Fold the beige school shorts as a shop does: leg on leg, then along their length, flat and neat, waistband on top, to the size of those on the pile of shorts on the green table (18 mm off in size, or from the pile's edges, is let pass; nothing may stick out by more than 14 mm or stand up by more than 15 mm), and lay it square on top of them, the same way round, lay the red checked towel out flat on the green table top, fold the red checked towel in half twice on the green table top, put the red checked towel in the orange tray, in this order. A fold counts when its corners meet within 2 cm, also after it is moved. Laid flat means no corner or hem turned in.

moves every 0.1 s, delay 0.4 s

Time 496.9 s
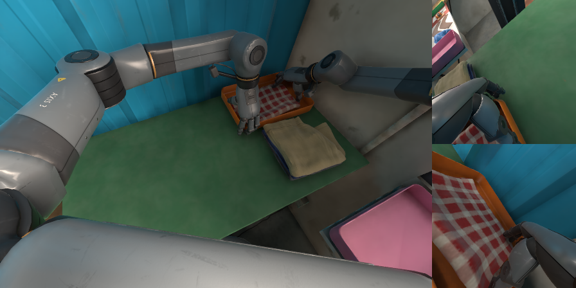C558 R573626392512597519437493578096t517492622i529608623m506606625r482606621e605543289 L518619353483591539463458583096t517513622i529396624m506393625r482393621e443557322 E508558

R500500500
hold
hold
hold
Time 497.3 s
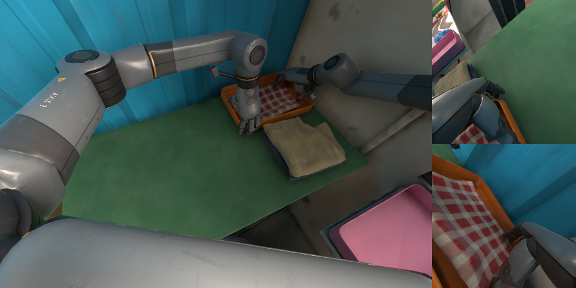C558 R573625391508597523437487577096t517492622i529605624m506606625r482606621e607546287 L518619353483591539463458583096t517513622i529396624m506393625r482393621e443557322 E508558

hold
hold
L499500501
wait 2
R500501499t500508503i500496501m500496500r500495500
R501501499t500507502i499490501m500490500r501490500
R502501498t500510502i500498501m500499500r500495500
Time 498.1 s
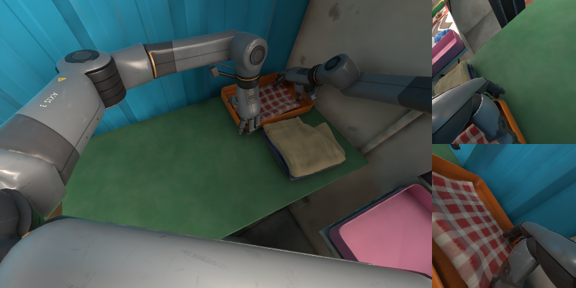C558 R573625391508597524437487576096t517492622i529606624m506606625r482606621e608546286 L518619353483591539463458583096t517513622i529396624m506393625r482393621e443557322 E508558

R502502498t501519501i500496501m500499500
R502502498t500500499i500500499m500498500r500498500
R502502498i500497500r500496500
R502502498t501493499m500495500
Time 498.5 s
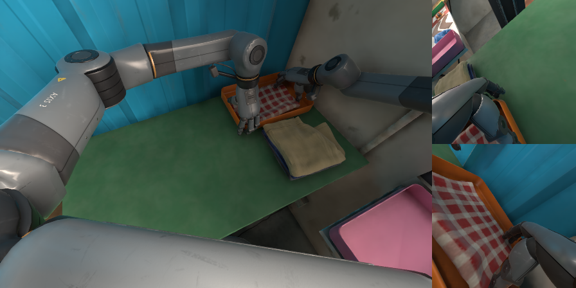C558 R574625391508597524437487577086t517496624i528598625m506600625r483599621e608546286 L518619353483591539463458583096t517513622i529396624m506393625r482393621e443557322 E508558

R503501497t501500500i500499500m500500499r500498500
Rt501497500i500498500m500498500
Rt501497500
R501502500499500500500t501496500
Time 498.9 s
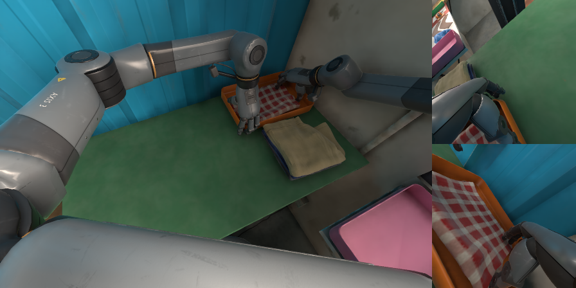C558 R574625390508597524437487576081t516501624i528598625m506598625r483597621e609546285 L518619353483591539463458583096t517513622i529396624m506393625r482393621e443557322 E508558

R501502500499500499500t502497500 L500500500
R500503500499500499500
R500503500498501499500t501497500
R501503500497501498500
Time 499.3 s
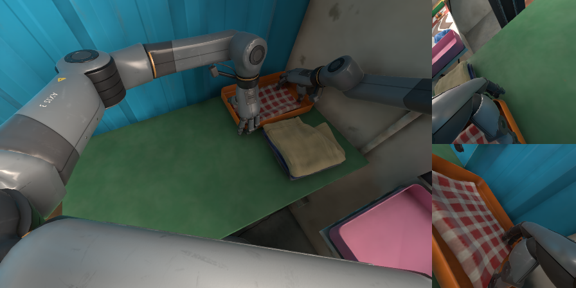C558 R575625389508597524437487576080t516499624i528596625m506596625r483595621e610546284 L518619353483591539463458583096t517513622i529396624m506393625r482393621e443557322 E508558

R500503500498501498500
R500503501498501499500t502499500
R500503500498500499500t501504501i500499500m500499500r500496500
Rt501512502i500495501m500497500
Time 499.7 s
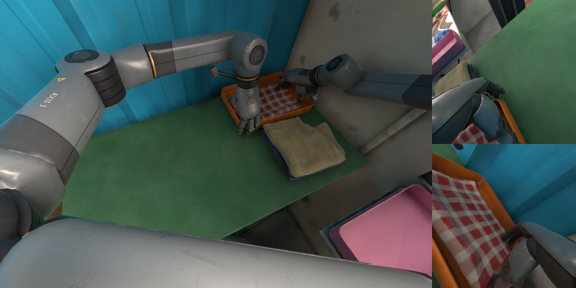C558 R575625389510597521437490577082t516497624i528596625m506596625r483595621e608544286 L518619353483591539463458583096t517513622i529396624m506393625r482393621e443557322 E508558

Rt501519502i499491501m500495500
Rt501517501
Rm500497500r500498500
Rt501504500i500499500m500498500r500497500
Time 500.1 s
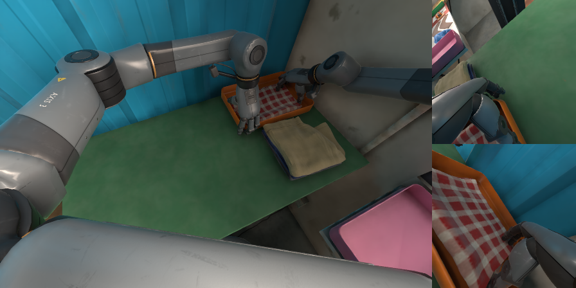C558 R575626390513598518437494578082t516497624i528595625m506595625r483593621e606542288 L518619353483591539463458583096t517513622i529396624m506393625r482393621e443557322 E508558

Rt501499499i500501499r500497500
Rt501496499i500502499r500497500
Rt501495499r500497500
Rt501497500i500499500m500498500r500496500
R501503500t501497500r500496500
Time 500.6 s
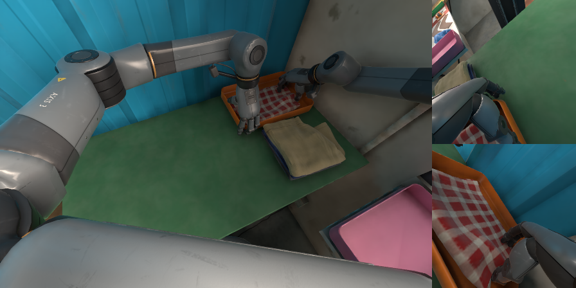C558 R575626390513598517437494578061t516511625i527588626m506590625r484590621e606542288 L518619353483591539463458583096t517513622i529396624m506393625r482393621e443557322 E508558

Ri500499500
hold
Rt501497500i500501500
R502502499 L501501500
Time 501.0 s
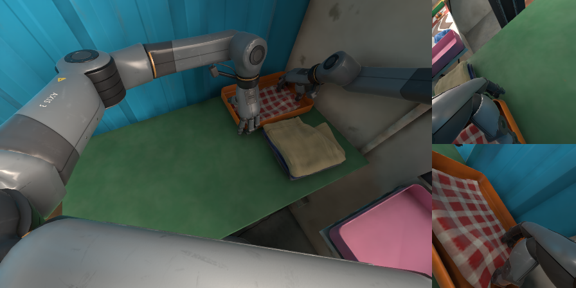C558 R575626390513598518437494578063t516509624i527589625m506588625r484585621e606542288 L518619353483591539463458583096t517513622i529396624m506393625r482393621e443557322 E508558

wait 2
R501501499
Rt500497500
hold
R500501500
hold
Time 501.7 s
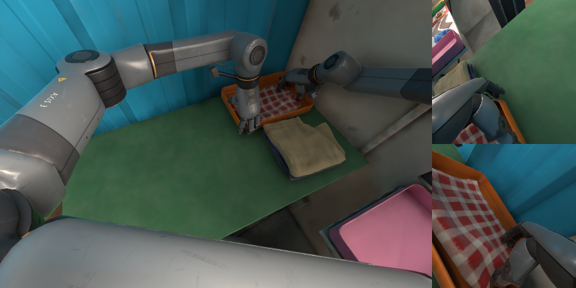C558 R575626390513598518437494578065t516507624i527589625m506588625r484584621e606542288 L518619353483591539463458583096t517513622i529396624m506393625r482393621e443557322 E508558

hold
R500501501t501497500i500502500m500502500r500502500
R499501502t501492500i501506500m500507500r499509501
R498501502t501489499i501509500m500512500r499513500
R498501502t500490499i501509500m500511500r499513500 L499500500
R499501502t501492499i501507499r499509499
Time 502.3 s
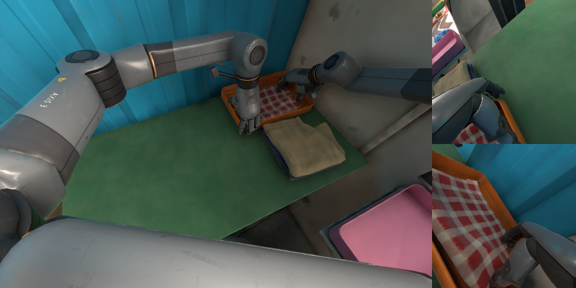C558 R575626389513598518437494578067t516505624i527590625m506588625r484584621e606542288 L518619353483591539463458583096t517513622i529396624m506393625r482393621e443557322 E508558

R499501502t501494499i500504499
Ri500502499
Rt501497499
Rt500504501i500501500m500499500r500496500
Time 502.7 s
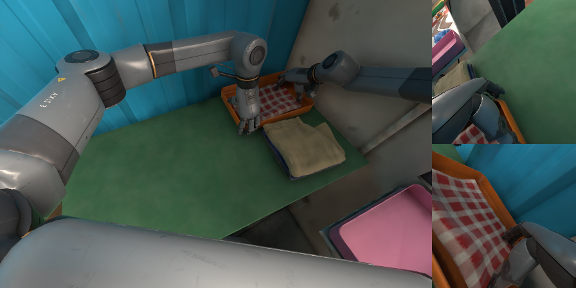C558 R574626390513598517437494578090t516494624i528600625m506600625r483598621e605542288 L518619353483591539463458583096t517513622i529396624m506393625r482393621e443557322 E508558

Rt500511503i500497501m500497500r500495500
Rt500511503m500496500
Rt501506501i500498500m500498500r500497500
Rt501501500
